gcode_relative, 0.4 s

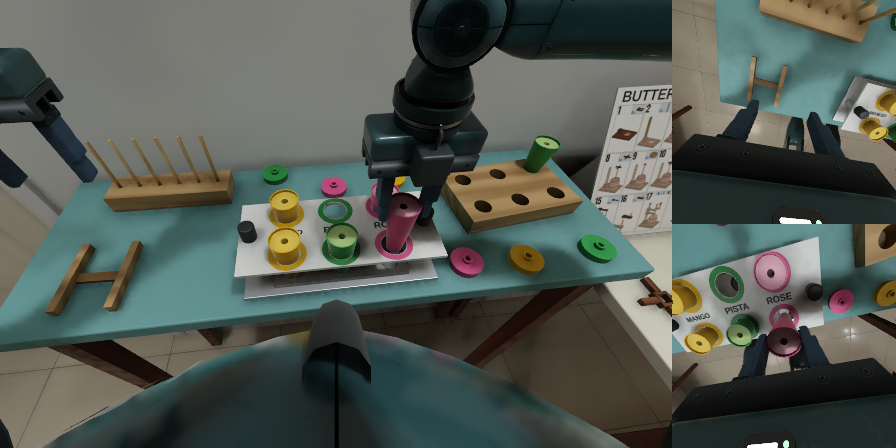R 364 -85 143, 0 1 -100, 12 -99 -1, 43. L 369 329 197, 0 1 -100, 12 -99 -1, 68. Base. Head 0 50. Camera 106 0 418, 64 0 -77, 0 -100 0

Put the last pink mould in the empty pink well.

T1 G91 G1 X0.4 Y0.2 Z-38.6 A0.0 B0.0 C0.0 S38.1
